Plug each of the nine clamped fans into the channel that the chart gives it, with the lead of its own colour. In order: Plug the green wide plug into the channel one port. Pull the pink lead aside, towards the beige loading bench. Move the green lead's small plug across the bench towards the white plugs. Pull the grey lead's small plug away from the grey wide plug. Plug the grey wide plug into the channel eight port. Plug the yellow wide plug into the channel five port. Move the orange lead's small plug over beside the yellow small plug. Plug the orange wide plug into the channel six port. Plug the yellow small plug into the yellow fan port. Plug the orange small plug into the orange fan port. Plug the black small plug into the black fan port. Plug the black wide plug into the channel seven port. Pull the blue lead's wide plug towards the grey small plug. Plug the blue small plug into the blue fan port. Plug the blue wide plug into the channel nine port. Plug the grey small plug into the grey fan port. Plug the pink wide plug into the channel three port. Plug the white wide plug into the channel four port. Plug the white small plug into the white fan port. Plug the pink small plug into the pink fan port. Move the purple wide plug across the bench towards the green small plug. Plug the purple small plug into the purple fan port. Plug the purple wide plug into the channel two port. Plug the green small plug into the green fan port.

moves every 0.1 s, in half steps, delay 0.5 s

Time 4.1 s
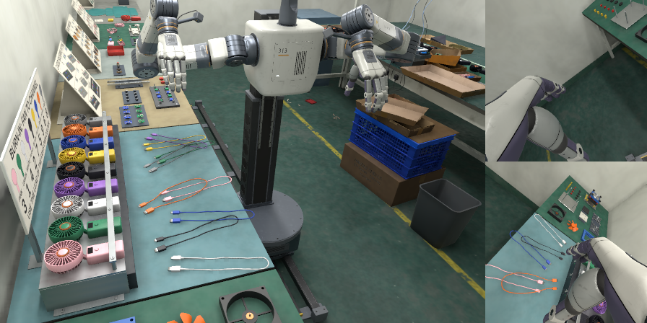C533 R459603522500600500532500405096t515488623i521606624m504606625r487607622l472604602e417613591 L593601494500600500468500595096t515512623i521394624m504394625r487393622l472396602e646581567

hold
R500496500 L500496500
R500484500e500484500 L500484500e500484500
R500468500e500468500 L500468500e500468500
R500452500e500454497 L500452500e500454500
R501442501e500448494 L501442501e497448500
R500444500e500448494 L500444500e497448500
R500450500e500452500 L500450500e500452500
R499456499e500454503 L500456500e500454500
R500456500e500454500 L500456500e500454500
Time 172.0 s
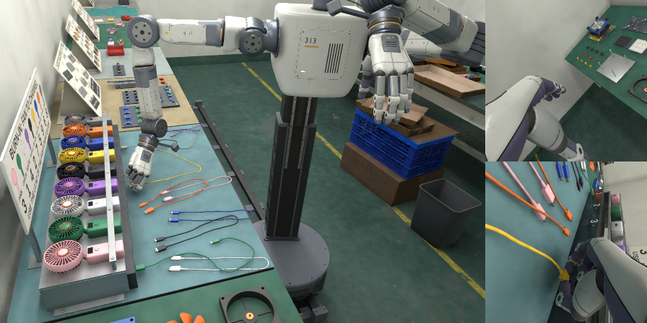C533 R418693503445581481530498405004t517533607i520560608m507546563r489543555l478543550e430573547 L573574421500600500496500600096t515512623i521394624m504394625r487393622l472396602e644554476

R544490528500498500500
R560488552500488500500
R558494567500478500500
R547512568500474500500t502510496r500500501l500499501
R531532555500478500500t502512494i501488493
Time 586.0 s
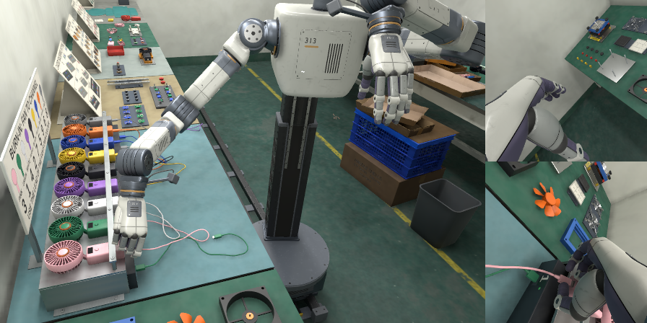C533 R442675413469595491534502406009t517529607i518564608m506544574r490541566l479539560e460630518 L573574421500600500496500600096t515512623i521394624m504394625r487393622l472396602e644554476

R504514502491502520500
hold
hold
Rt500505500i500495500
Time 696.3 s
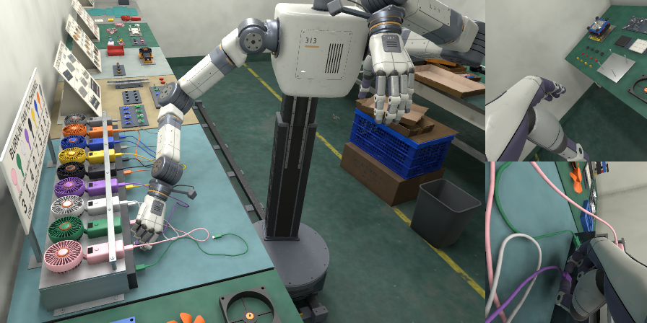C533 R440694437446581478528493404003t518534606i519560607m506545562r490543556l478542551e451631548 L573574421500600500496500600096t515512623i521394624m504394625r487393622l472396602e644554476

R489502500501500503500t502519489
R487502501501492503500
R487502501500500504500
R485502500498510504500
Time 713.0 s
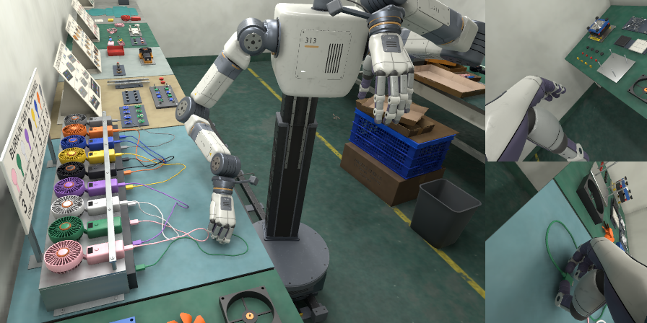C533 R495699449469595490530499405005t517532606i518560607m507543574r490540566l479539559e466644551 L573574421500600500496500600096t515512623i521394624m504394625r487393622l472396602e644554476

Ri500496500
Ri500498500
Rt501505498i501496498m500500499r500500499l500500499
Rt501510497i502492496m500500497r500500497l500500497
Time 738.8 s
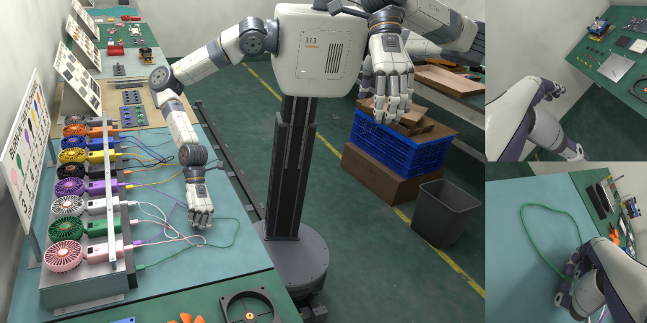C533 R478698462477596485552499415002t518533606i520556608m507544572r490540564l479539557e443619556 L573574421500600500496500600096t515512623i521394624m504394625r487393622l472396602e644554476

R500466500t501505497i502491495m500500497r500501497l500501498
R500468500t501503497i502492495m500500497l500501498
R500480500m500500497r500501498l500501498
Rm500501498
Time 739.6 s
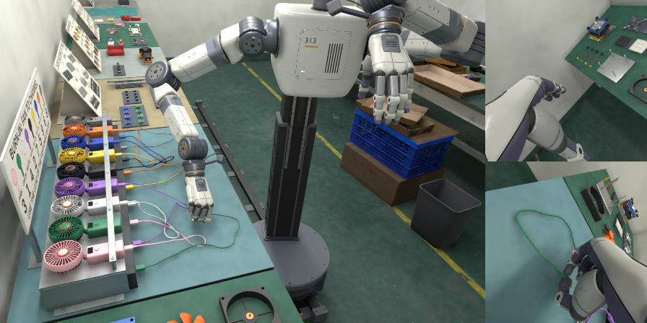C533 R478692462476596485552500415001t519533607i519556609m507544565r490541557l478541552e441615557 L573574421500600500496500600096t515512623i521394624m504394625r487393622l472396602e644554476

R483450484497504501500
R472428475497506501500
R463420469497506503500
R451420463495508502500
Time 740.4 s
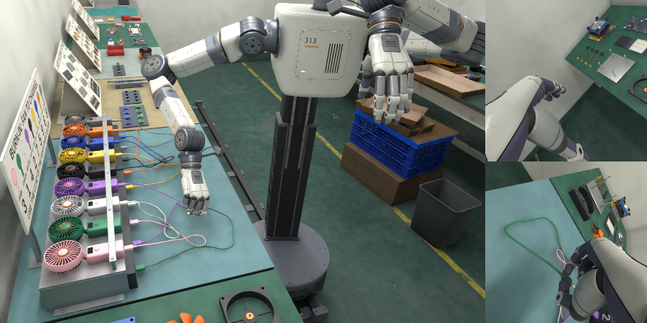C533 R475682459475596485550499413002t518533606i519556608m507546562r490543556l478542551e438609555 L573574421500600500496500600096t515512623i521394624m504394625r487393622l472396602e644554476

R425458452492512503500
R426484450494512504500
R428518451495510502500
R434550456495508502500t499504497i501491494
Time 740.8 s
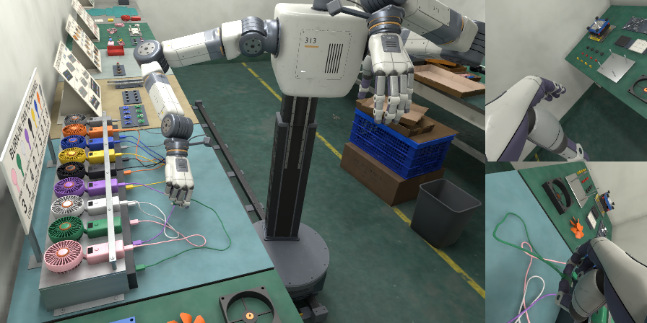C533 R463668451473595483545497411002t518533606i519556608m507546562r490543556l478542551e433597552 L573574421500600500496500600096t515512623i521394624m504394625r487393622l472396602e644554476

R440564463t499506497i501489494
R448558473t499507496i502488493
R458540482497502501500t500509495i503487492
R475522491t500510494i503485490
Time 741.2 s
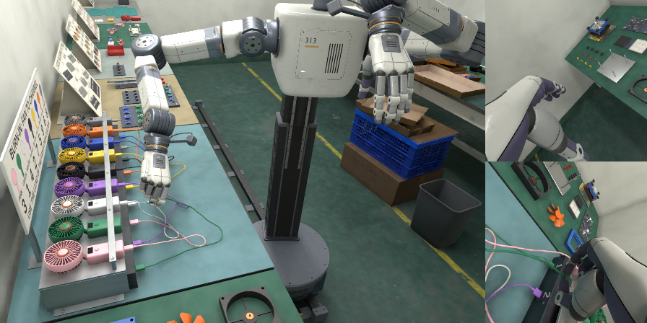C533 R449662442469593481538493408002t518533607i519556608m507546562r490543556l478542551e432591548 L573574421500600500496500600096t515512623i521394624m504394625r487393622l472396602e644554476

R490510498i502487491
Rt500505497i502490494r500501500
Rt500504498i502491495
hold
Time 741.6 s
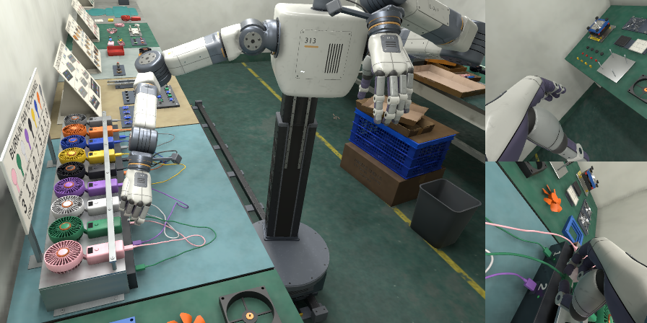C533 R438672435469593480536492407002t518533607i519556609m507546562r490543556l478542551e435603545 L573574421500600500496500600096t515512623i521394624m504394625r487393622l472396602e644554476

R500500500502504501500
R500502500502514501500
R501500498500518500500
R498502499500514500500
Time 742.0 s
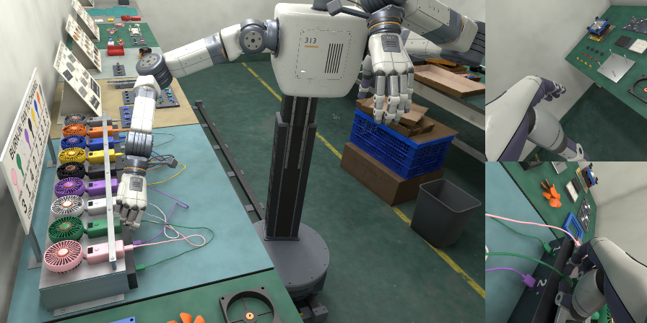C533 R436674434468592479535491407002t518533607i519556609m507546562r490543556l478542551e436605544 L573574421500600500496500600096t515512623i521394624m504394625r487393622l472396602e644554476

hold
hold
R498498499
hold
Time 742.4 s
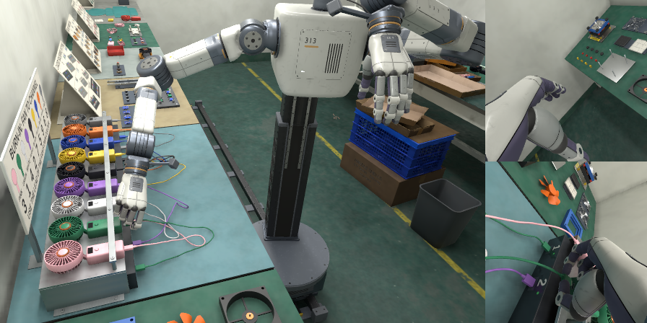C533 R436675434467593482530492405002t518533607i521555609m507546562r490543556l478542551e437606544 L573574421500600500496500600096t515512623i521394624m504394625r487393622l472396602e644554476

hold
hold
R500500500498504499500
R500500500496508498500
R500500500496510498500
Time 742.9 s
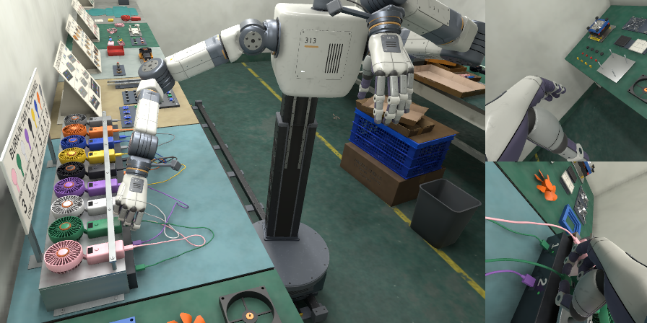C533 R435675434466593483526492404002t518533607i521555609m507546562r490543556l478542551e438609544 L573574421500600500496500600096t515512623i521394624m504394625r487393622l472396602e644554476

R500500500496510500500
R500498500496508500500t501504497
hold
hold
hold
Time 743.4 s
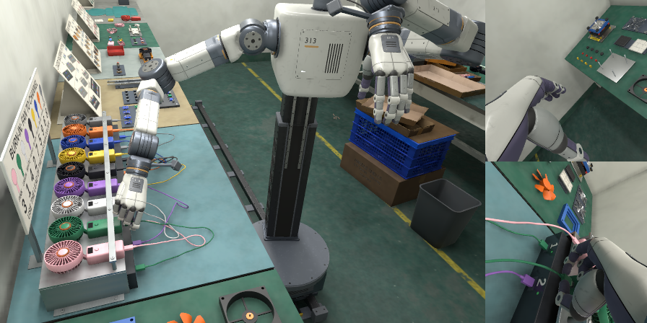C533 R435674434466593483523490403002t518533607i521555609m507546562r490543556l478542551e438610545 L573574421500600500496500600096t515512623i521394624m504394625r487393622l472396602e644554476

R497502501
Rt501505497i499491494
hold
R496500498
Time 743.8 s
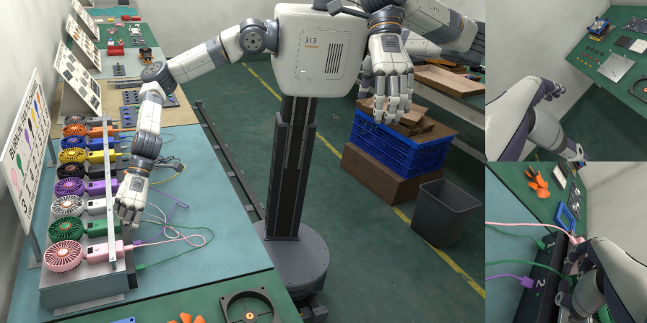C533 R435674434466592482518488402002t518533607i521555609m507546562r490543556l478542551e439612546 L573574421500600500496500600096t515512623i521394624m504394625r487393622l472396602e644554476

hold
R497500497
R498500499
R497500501
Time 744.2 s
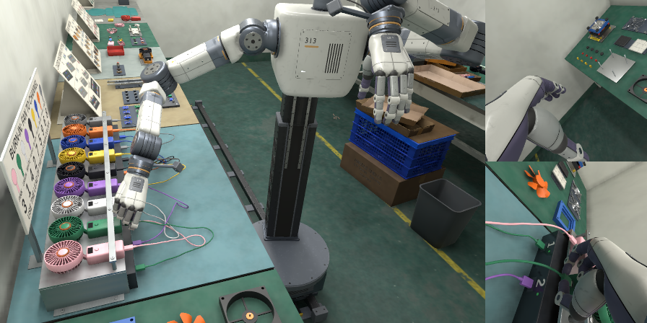C533 R435674434466592482518488402002t518533607i521556609m507546562r490543556l478542551e439612546 L573574421500600500496500600096t515512623i521394624m504394625r487393622l472396602e644554476

Rt499508496i502489493
Rt499506497i502490494
R498500499t499505497i500491494
R499500497t500506497i499490494
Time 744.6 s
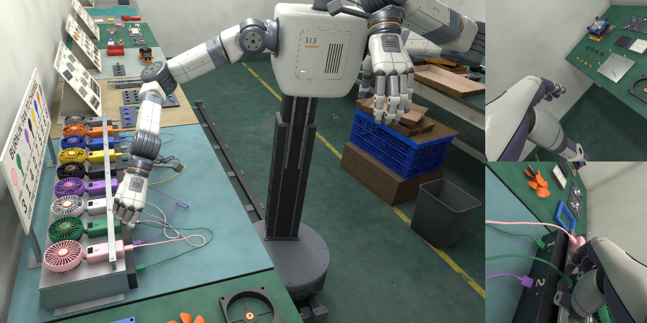C533 R435674434466592482518488402002t520533607i519556608m507546562r490543556l478542551e439612545 L573574421500600500496500600096t515512623i521394624m504394625r487393622l472396602e644554476

Rt501507496i502488493
Rt500506496i501490493
R496502498t500506497
R496502500t500507496i501489493
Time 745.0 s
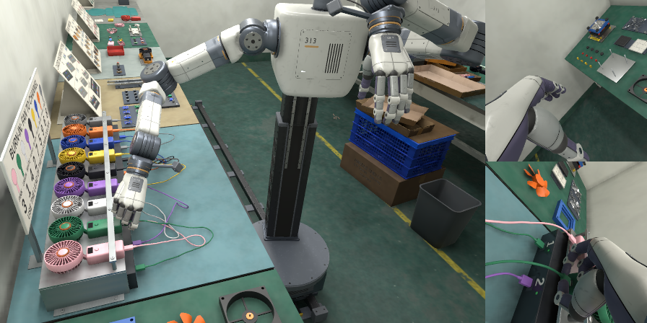C533 R434674434466592482518488402002t519533607i522555608m507546562r490543556l478542551e439612546 L573574421500600500496500600096t515512623i521394624m504394625r487393622l472396602e644554476

Rt500509495i502487492
R493500501t500511494i502486491
Rt500512493i503485490
R491500500t500514492i504484489
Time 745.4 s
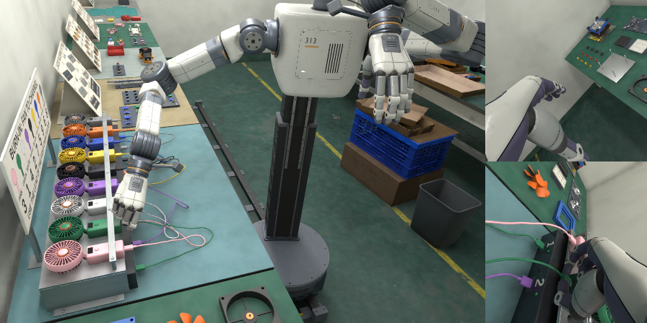C533 R434674434466592482518488402002t519533607i520556608m507546562r490543556l478542551e439612545 L573574421500600500496500600096t515512623i521394624m504394625r487393622l472396602e644554476

Rt499514492
hold
hold
R497500501
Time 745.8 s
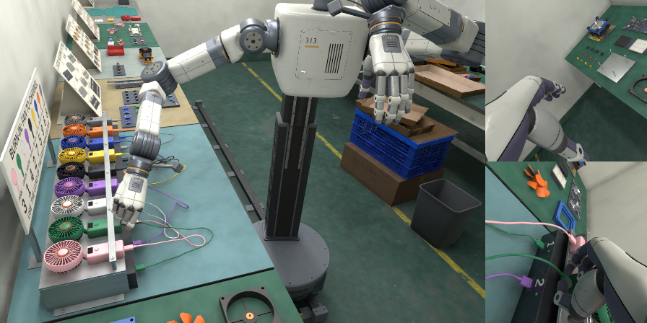C533 R434674434466592482518488402002t520533607i519556608m507546562r490543556l478542551e439612545 L573574421500600500496500600096t515512623i521394624m504394625r487393622l472396602e644554476

R501502503502498501500
R504502502507488503500t498513493i503485490
R504502502512480507500
R503498499510482507500t498508495i502488492
Rt498504497i501491494
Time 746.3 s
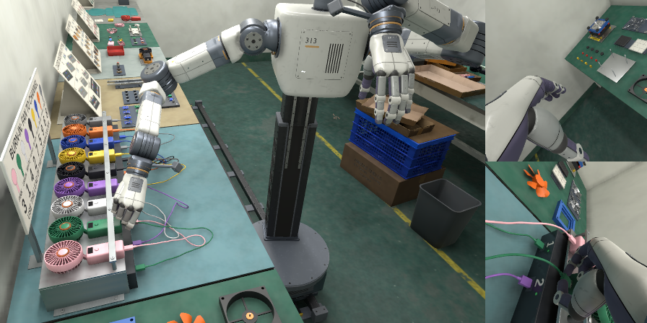C533 R434674434466592482519488402002t520533607i519556608m507546562r490543556l478542551e439612545 L573574421500600500496500600096t515512623i521394624m504394625r487393622l472396602e644554476

R500500500
hold
hold
Rt500505497
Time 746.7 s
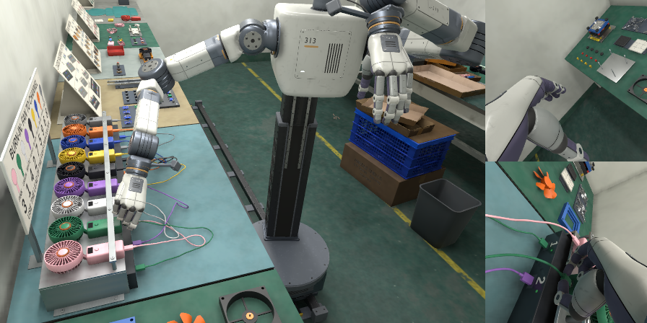C533 R435674434464592484527494404002t519533607i519556608m507546562r490543556l478542551e438609544 L573574421500600500496500600096t515512623i521394624m504394625r487393622l472396602e644554476

R500500500502500501500t500508495i503488492
R498500499504500502500t500510495i503486491
R498500499505500502500t500505497i502490494
hold
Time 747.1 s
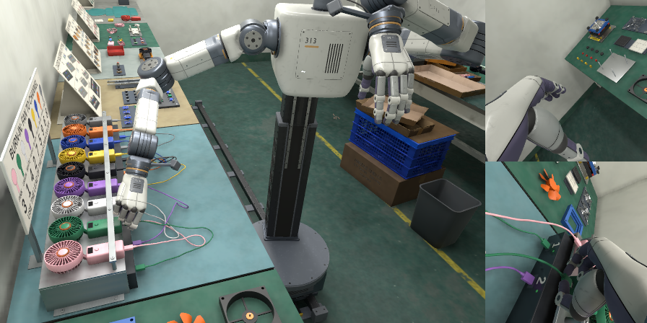C533 R435674434464592484529495404003t518533607i518556608m507546562r490543556l478542551e438608543 L573574421500600500496500600096t515512623i521394624m504394625r487393622l472396602e644554476

R496500498t500506496i503489493
Rt500508495i503488492
Rt500510495i503486491
R496500500t499508495i503488492
R496500500502498501500t499510494i503486491
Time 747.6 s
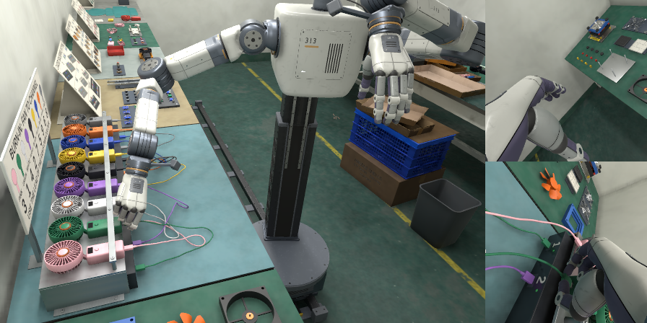C533 R435674434463592486529497404003t518533607i519556608m507546562r490543556l478542551e438608542 L573574421500600500496500600096t515512623i521394624m504394625r487393622l472396602e644554476

R496500500506496501500t499511494i503485490
R496500500504498502500t500513493i504484489
R494500499493504497500t499514492i503483488
hold
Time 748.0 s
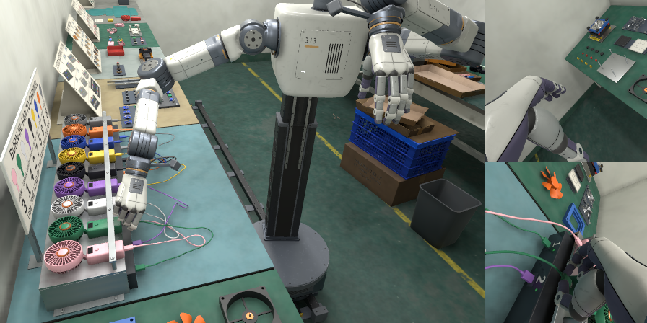C533 R435674434463592487529498404002t519533607i519556608m507546562r490543556l478542551e438608542 L573574421500600500496500600096t515512623i521394624m504394625r487393622l472396602e644554476

R493500501502498501500
hold
R492502499496502498500
R492502499
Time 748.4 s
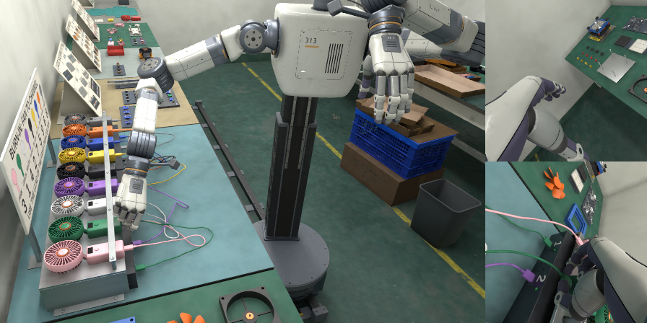C533 R435674434463592488530500405002t519533607i519556608m507546562r490543556l478542551e438608541 L573574421500600500496500600096t515512623i521394624m504394625r487393622l472396602e644554476

R492502499496502498500
R492500499504498502500
R492502499
hold
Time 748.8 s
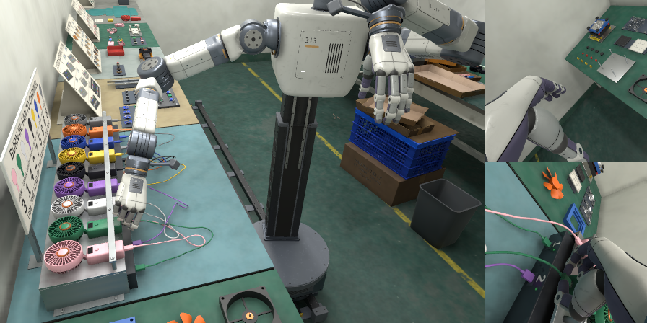C533 R434674434463592487530499405002t519533607i520556608m507546562r490543556l478542551e437607541 L573573421500600500496500600096t515512623i521394624m504394625r487393622l472396602e644554476

hold
hold
R494502499
R496502498
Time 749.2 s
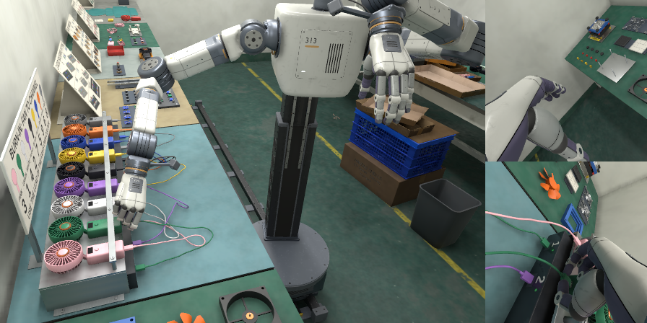C533 R434674434464592485529496404002t519533607i520556608m507546562r490543556l478542551e438608542 L573573421500600500496500600096t515512623i521394624m504394625r487393622l472396602e644554476

R498502499
R499500497
hold
R499500497500500500500
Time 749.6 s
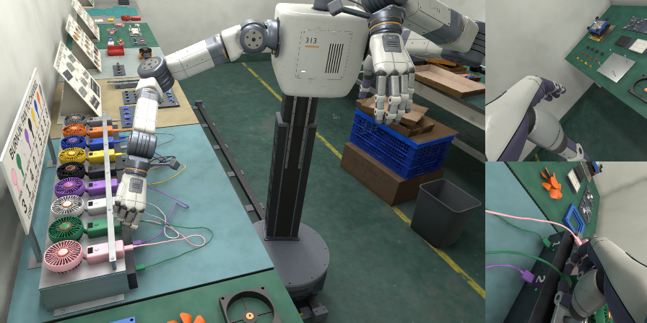C533 R434674434463592486529497404002t519533607i520556608m507546562r490543556l478542551e437607542 L573574421500600500496500600096t515512623i521394624m504394625r487393622l472396602e644554476

hold
hold
hold
R501500498
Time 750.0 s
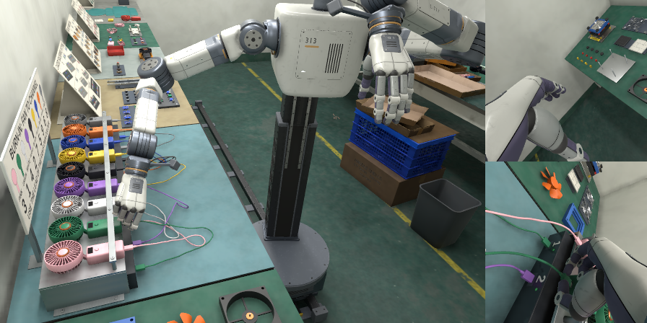C533 R434674434463592486529497404002t519533607i520556608m507546562r490543556l478542551e438608542 L573574421500600500496500600096t515512623i521394624m504394625r487393622l472396602e644554476

hold
hold
R499500497t499512493i503485490
R497500497t499513492i503484489
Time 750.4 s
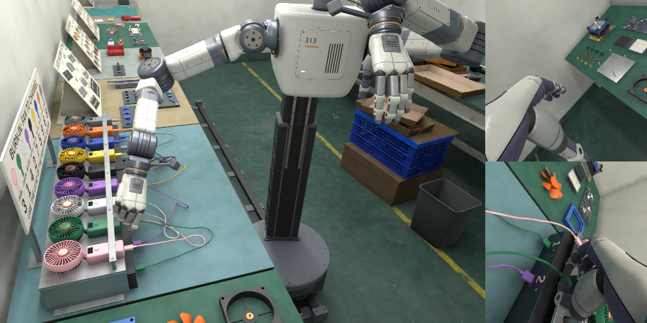C533 R434674434463592486529497404002t519533607i520555608m507546562r490543556l478542551e438608542 L573574421500600500496500600096t515512623i521394624m504394625r487393622l472396602e644554476

R496502498504500502500i503483488
R495502498
R494500499500500500500
R494500499493500497500
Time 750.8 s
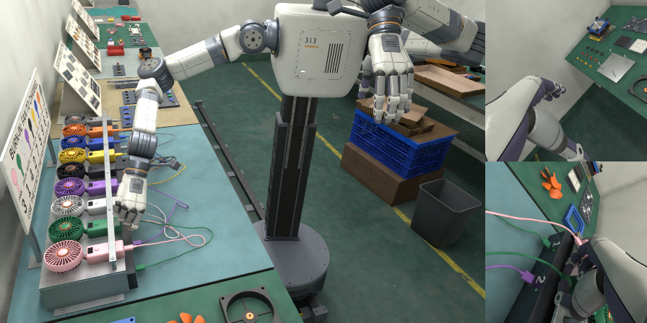C533 R435674434463592486529497404002t519533607i519556608m507546562r490543556l478542551e438608542 L573574421500600500496500600096t515512623i521394624m504394625r487393622l472396602e644554476

R494500499495500498500
R494502499500500500500
R494500499504500502500
hold
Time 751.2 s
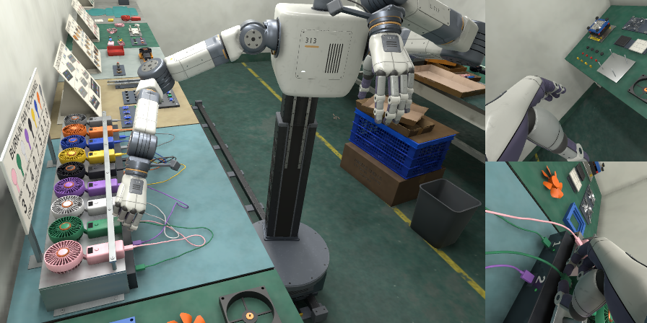C533 R434674434462592488529499404002t519533607i519555608m507546562r490543556l478542551e438608541 L573574421500600500496500600096t515512623i521394624m504394625r487393622l472396602e644554476

hold
R494502499
hold
R494502499505498502500t499516490i503482487
